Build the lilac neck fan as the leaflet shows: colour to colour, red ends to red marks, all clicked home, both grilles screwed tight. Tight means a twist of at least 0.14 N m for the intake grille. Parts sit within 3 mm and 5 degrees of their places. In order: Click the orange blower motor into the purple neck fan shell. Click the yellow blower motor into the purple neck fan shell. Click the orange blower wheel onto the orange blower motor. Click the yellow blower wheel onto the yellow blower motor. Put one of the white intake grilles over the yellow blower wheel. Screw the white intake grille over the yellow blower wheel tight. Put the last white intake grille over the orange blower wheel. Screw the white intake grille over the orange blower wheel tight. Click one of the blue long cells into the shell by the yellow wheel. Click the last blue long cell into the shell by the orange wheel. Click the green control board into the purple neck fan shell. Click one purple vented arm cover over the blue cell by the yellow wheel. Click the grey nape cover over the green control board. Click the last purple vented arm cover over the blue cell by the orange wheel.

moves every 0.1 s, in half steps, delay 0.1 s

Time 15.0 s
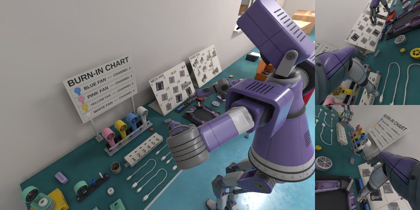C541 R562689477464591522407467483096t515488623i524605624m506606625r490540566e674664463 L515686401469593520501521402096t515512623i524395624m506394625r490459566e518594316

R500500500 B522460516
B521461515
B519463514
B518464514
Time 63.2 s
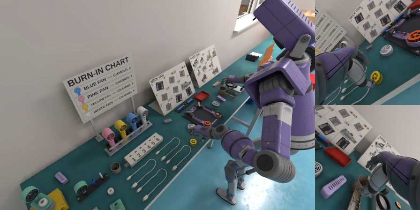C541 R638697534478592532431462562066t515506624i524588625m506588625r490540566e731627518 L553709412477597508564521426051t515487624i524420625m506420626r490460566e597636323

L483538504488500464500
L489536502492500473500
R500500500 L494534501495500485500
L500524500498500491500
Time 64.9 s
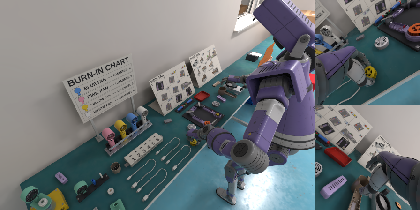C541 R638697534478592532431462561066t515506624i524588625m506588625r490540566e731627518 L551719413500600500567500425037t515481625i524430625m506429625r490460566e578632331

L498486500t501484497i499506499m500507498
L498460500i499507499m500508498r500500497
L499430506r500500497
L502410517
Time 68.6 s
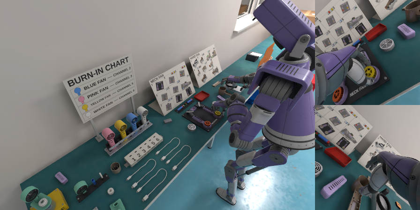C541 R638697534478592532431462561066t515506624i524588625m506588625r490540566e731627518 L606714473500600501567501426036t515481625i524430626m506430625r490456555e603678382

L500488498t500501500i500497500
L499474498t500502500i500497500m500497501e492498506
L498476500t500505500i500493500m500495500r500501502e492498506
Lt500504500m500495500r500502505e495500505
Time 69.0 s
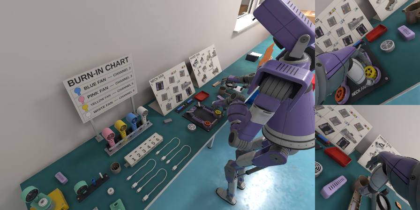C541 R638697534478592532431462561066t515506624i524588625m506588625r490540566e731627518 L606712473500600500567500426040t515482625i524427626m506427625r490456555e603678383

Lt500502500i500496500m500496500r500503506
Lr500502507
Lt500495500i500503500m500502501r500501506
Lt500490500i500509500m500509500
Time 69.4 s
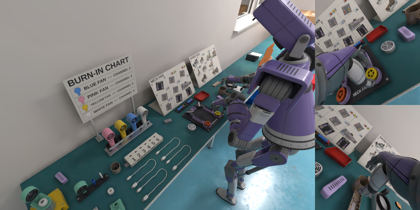C541 R638697534478592532431462561066t515506624i524588625m506588625r490540566e731627518 L606710473500600500567500425049t515485625i524422626m506422625r490459562e602678383

Lt500487500i500512500m500512500
Lt500488500i500512500m500512500r500500501
Lt501491498i499505499m500504499r500500499
Lt500499500i500502500m500502500r500500501
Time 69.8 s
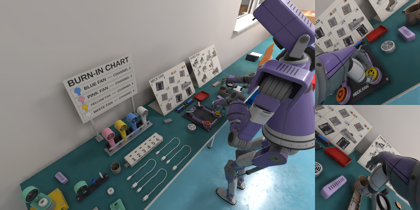C541 R638697534478592532431462561066t515506624i524588625m506588625r490540566e731627518 L606710473500600500567500426022t515472625i524435626m506435626r490460566e602678383

Lt500498499i500503499m500502499
Lt501486496i499509498m500509497r500500499
Lt499500500i500501500m500501500r500501500
Lt500495499i500502500m500502500r500500499
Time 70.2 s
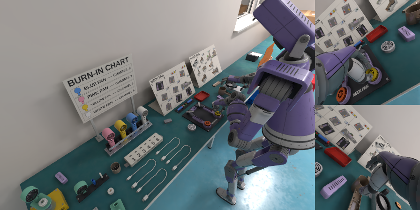C541 R638697534478592532431462561066t515506624i524588625m506588625r490540566e731627518 L606710473500600500567500426009t516464622i523440624m506440623r490460566e602678383

Lt499507502i501496501m500496502r500500501
L500506500
L500512500
L500518498
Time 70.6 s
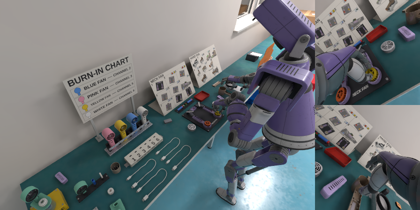C541 R638697534478592532431462561066t515506624i524588625m506588625r490540566e731627518 L606711473500600500567500426016t515468624i524437625m506437625r490460566e602678383

L500518500
L500524498t500501501
L500528498
L500528498t501501501i500498501
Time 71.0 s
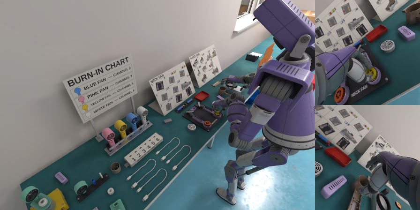C541 R638697534478592532431462561066t515506624i524588625m506588625r490540566e731627518 L606712473500600501567501426017t514469624i523438625m506438624r490460566e602678383

hold
Lm500498502
Li501497502
R496498499 L501524496t502504501i501493502m500494502
R483494484498496500500 L499506496t502511501i501485501m500486502
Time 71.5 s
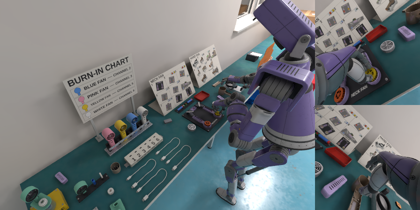C541 R638697533478592532431462561066t515506624i524588625m506588625r490540566e731628518 L606712474501600501567500426016t514470624i523439625m506438625r490460566e602678383

R467490464496492499500 L494482492501500502500t502519500i501479500m501478500
R456490444494490501500 L469462476514498509500t502528500i501471499m500474500
R449494428494490501500 L440450457527496517500t500518499i500483499m500481499e459474423
R445500421494490501500 L421462442531496517500t499508500i500493500m500493500e446458397
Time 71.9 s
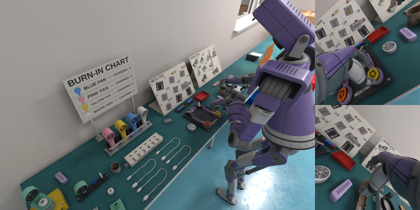C541 R633696529478593530428464560066t515506624i524588625m506588625r490540566e728631518 L605709473499600502567502426045t516482625i524423626m506422626r490460566e601678380

R441504420494488501500 L407474439528496519500i499501500m500501500e444444388
R443514427494488501500 L407488439523496518500t499499500i500503500e450438396
R448526432493488503500 L405492439519496517500
R466544453494490501500e466540488 L407494439513496513500
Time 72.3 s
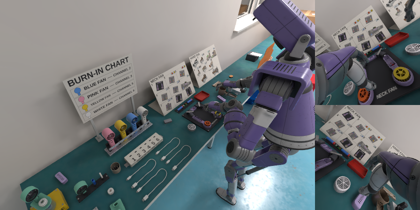C541 R620697511475594523424466555066t515506624i524588625m506588625r490540566e719642517 L585702461485596523567527431068t515494625i524412625m506412625r490460566e590667359

R484554474494490501500e482524490 L404492438509496512500
R496538493e495510495 L405492439507496512500
R500518498e500504498 L404494438505494514500
L403494440501494513500
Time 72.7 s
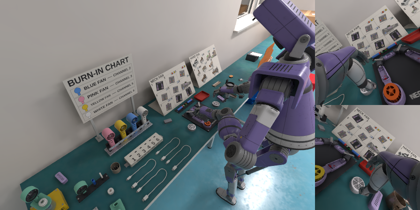C541 R615705504473595518421468551066t515506624i524588625m506588625r490540566e715649515 L568701450477593530566537435067t515494624i524413625m506412625r490460566e581653344

L405494443495494511500
L405492443488494507500
L407492443484492507500
L413492449484492507500e464438496
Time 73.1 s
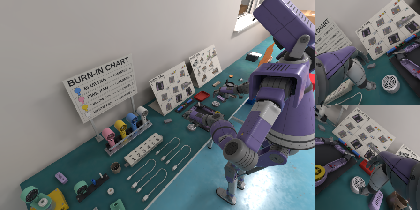C541 R615706504473595518421467551066t515506624i524588625m506588625r490540566e714649515 L546699437468591527565542437067t515494624i524413625m506412625r490460566e574638337

L431494459485494505500e471452501
L458496476489496504500e483472502
L486500491
hold
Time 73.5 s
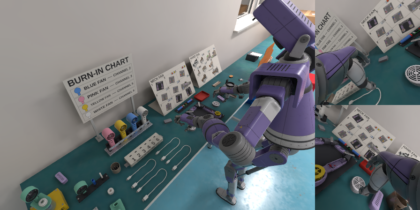C541 R615706504473595518421468551066t515506624i524588625m506588625r490540566e714649515 L531698428464592516567537435067t515494624i524413625m506412625r490460566e568628337

hold
hold
hold
R495512505494500490500
R490526508486500480500
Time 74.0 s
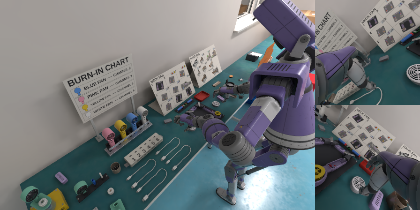C541 R615706504473595518421467551066t515506624i524588625m506588625r490540566e714648515 L531697428464592516567537436067t515494624i524413625m506412625r490460566e568628337

R486532509484500474500
R488532507484500474500
R488530506484500474500
R490532506485500476500
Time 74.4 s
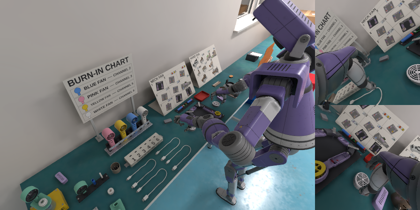C541 R613713506490599506417489554066t515506624i524588625m506588625r490540566e708649517 L531697428464592516567537436067t515494624i524413625m506412625r490460566e568628337

R493534504490500483500
R500534502
R502522500
hold
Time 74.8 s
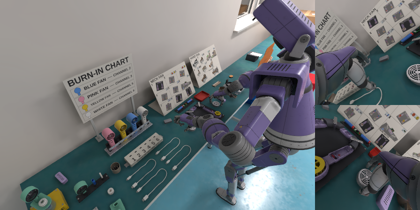C541 R613719506500600500416500554066t515506624i524588625m506588625r490540566e702650518 L531698428464592516567537436067t515494624i524413625m506412625r490460566e568628337

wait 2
Rt500506500i500494500m500495500
hold
Rt500506500i500494500m500495500
Rt500505500i500495500m500495500
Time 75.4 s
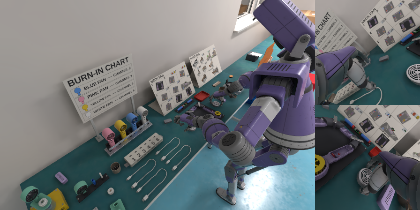C541 R613720506500600500416500554058t515510624i524583625m506584625r490540566e702650517 L531697428464592516567537436067t515494624i524413625m506412625r490460566e568628337

Rt500505500i500495500m500495500
Rt500499500i500500501m500495500
Rt500505500i500498500m500499500
Rt501515499i499494500m500495499r500500498
Rt502524497i499489499m500492498r500500497
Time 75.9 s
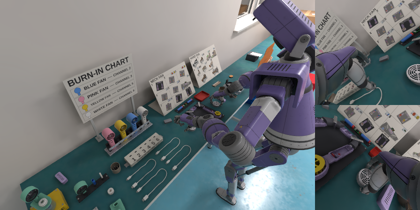C541 R613720506500600500416500554054t515511624i524581626m506580625r490540566e702650517 L531697428464592516567537436067t515494624i524413625m506412625r490460566e568628337

Rt502524496m500490498
R500488500t502524495i499487498m500488497r500500497
R498468500r500500497
R498444500500492500500t501523496e503470523
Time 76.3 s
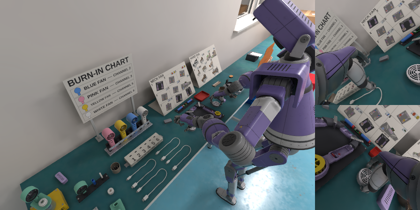C541 R613719506500600500416500554051t515515624i524580626m506580625r490540563e702650518 L531698428464592516567537436067t515494624i524413625m506412625r490460566e568628337

R500428500500476500500r500500497
R501420496500466500500
R497422487500462500500
R494440466500462500500r500501498
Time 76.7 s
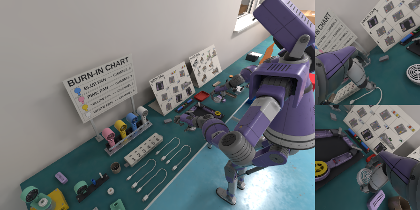C541 R613705506500600500409500542051t515514624i524579625m506580625r490540559e704642523 L531697428464592516567537436067t515494624i524413625m506412625r490460566e568628337

R489464442500462500500
R487488425498462500500
R484498418498462500500r500501499
R485500416500462500500e457510500
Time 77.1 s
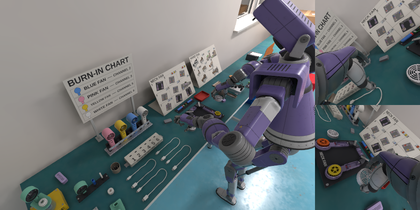C541 R611697497500600501402500520051t515514624i524579625m506580625r490541557e702639525 L531698428464592516567537436067t515494624i524413625m506412625r490460566e568628337

R485500416500462500500
R485510423500462500500r500501499
R489530434498462500500
R492546455498464500500
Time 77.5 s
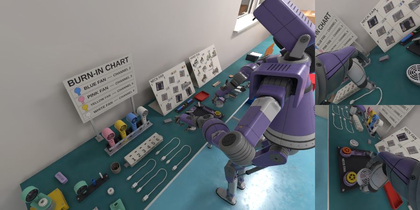C541 R607698479500600500401500490051t515514624i524579625m506580625r490542556e693642525 L531697428464592516567537436067t515494624i524413625m506412625r490460566e568628337

R497554479500470500500
R499546496500478500500
R502526500
hold
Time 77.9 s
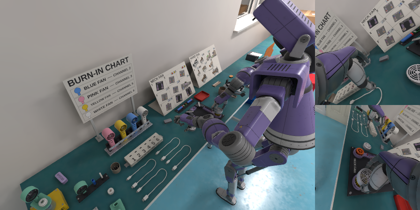C541 R606707473500600500405500469051t515514624i524579625m506580625r490543556e689644523 L531698428464592516567537436067t515494624i524413625m506412625r490460566e568628337

hold
hold
R500516500
R500528500
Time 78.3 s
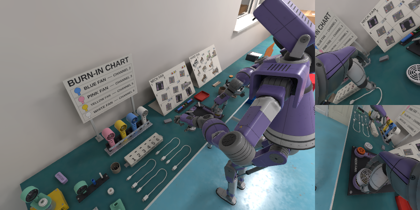C541 R606708473500600500405500467051t515514624i524579625m506580625r490543556e689644524 L531697428464592516567537436067t515494624i524413625m506412625r490460566e568628337

R500528500
R500518500
hold
R500504500
